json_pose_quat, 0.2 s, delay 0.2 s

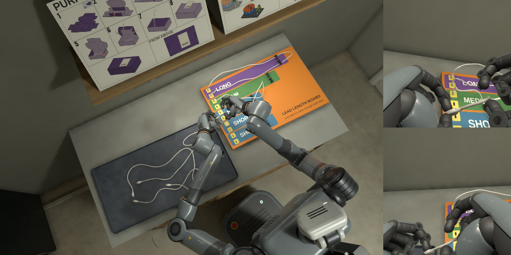R 600 -139 186, 16 59 -79, 85 -49 -19, 9, tips 18 29 107, 26 65 108, 6 44 74, -13 40 66. L 608 -103 140, -12 -72 -68, -99 1 16, 0, tips 17 -36 107, 24 -53 109, 6 -44 64, -13 -42 57. Base. Camera 286 218 1508, 25 -14 -96, -63 -77 -5
{"right": {"position": [0.600, -0.139, 0.186], "rotation": [0.235, -0.835, -0.445, -0.223], "gripper": 0.009, "thumb": [0.018, 0.029, 0.107], "index": [0.026, 0.065, 0.108], "middle": [0.006, 0.044, 0.074], "ring": [-0.013, 0.040, 0.066]}, "left": {"position": [0.608, -0.103, 0.140], "rotation": [0.333, 0.665, -0.630, 0.223], "gripper": 0.000, "thumb": [0.017, -0.036, 0.107], "index": [0.024, -0.053, 0.109], "middle": [0.006, -0.044, 0.064], "ring": [-0.013, -0.042, 0.057]}, "base": [0.000, 0.000, 0.000]}

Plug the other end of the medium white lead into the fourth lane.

{"right": {"position": [0.605, -0.121, 0.162], "gripper": 0.011, "thumb": [0.017, 0.027, 0.108], "index": [0.026, 0.065, 0.109], "middle": [0.006, 0.044, 0.075], "ring": [-0.013, 0.040, 0.067]}, "left": {"thumb": [0.019, -0.047, 0.102], "index": [0.023, -0.042, 0.102], "middle": [0.006, -0.044, 0.065]}}
